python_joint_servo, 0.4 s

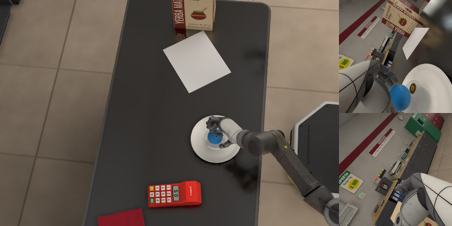R joints 12 77 31 141 -132 73 -36, 518 -336 449, 83 55 -4, 55 -83 -12, 104, tips 9 -10 133, 25 112 135, 7 113 135, -11 113 131. L joints 25 63 -38 120 33 -39 8, 650 280 77, 49 6 -87, -59 76 -28, 70, tips 12 -8 134, 26 -94 136, 7 -94 135, -11 -44 71. Torso joints 752. Camera 614 1000 1872, 12 -40 -91, -99 -13 -7
right.servo_j([0.206, 1.341, 0.547, 2.458, -2.301, 1.277, -0.632])
right.gripper.move(0.104)
right.move_thumb(0.009, -0.010, 0.133)
right.move_index(0.025, 0.112, 0.135)
right.move_middle(0.007, 0.113, 0.135)
right.move_ring(-0.011, 0.113, 0.131)
left.servo_j([0.433, 1.105, -0.671, 2.093, 0.579, -0.677, 0.136])
left.gripper.move(0.070)
left.move_thumb(0.012, -0.008, 0.134)
left.move_index(0.026, -0.094, 0.136)
left.move_middle(0.007, -0.094, 0.135)
left.move_ring(-0.011, -0.044, 0.071)
torso.move(0.752)

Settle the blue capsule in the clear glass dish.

right.servo_j([0.206, 1.342, 0.548, 2.460, -2.301, 1.278, -0.632])
left.servo_j([0.425, 1.229, -0.579, 2.247, 0.622, -0.779, 0.247])
